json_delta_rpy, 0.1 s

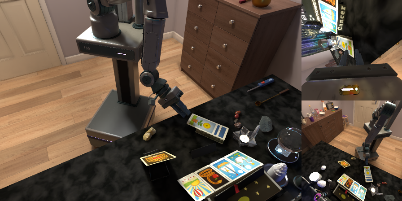R 382 511 54, 19 79 -58, -14 -56 -82, 20. Camera 980 529 692, -69 -20 -70, -29 96 0

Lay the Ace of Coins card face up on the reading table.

{"arm": {"position": {"x": -0.1, "y": 6.8, "z": -6.4}}}
